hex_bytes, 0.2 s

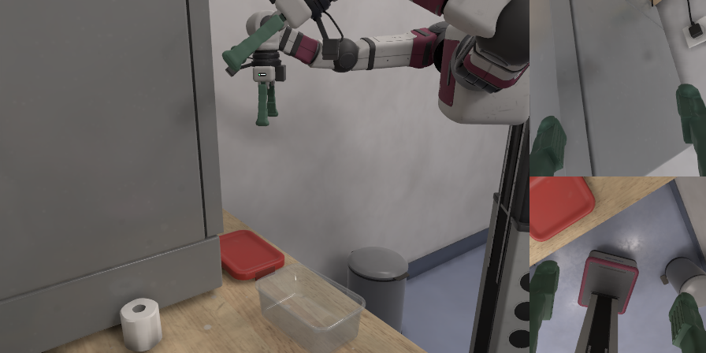R 1 202 1032, 0 100 0, 22 0 98, 100. L -42 37 668, -80 60 4, -3 2 -100, 100. Camera 506, -1 33 94, 100 3 0

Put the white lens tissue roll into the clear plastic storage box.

8008018008008008000007D3903A038E980C8B0000
